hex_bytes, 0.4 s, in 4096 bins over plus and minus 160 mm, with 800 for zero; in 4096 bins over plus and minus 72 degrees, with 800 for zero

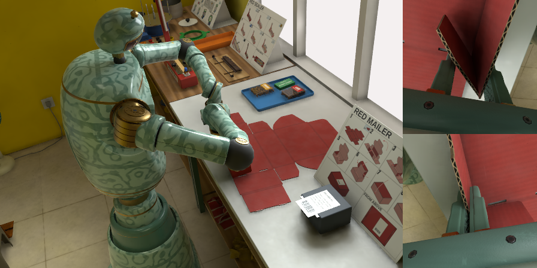R -32 1007 1231, 9 100 2, 97 -9 23, 3. L -59 1007 1398, 0 100 -1, -97 0 -22, 31. Base. Camera 1845, -7 58 81, 99 13 0

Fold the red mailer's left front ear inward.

800800800800800800FFF86F830809841806800EDE800800800
